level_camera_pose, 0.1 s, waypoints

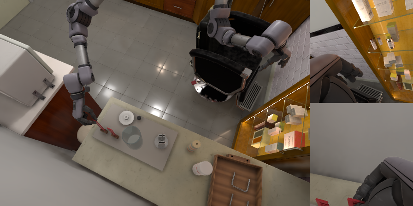R -316 847 266, 55 79 -27, -41 -3 -91, 0, tips 15 39 124, 21 53 125, 5 54 125, -11 40 61, -27 38 56. L 555 675 481, -1 99 -12, -96 -5 -28, 96, tips 15 12 123, 26 -105 124, 5 -106 125, -16 -106 122, -40 -102 103. Base. Camera 1054, 0 92 40, 100 0 0
R421712317555579473459497409000t500500500i500500500m500500500r500500500l500500500 L639669370499599488404495472096t500500500i500500500m500500500r500500500l500500500 B500500500

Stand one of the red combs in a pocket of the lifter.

R421708317556579473459498409000t501510497i500494498m500494498r500500498l500500498
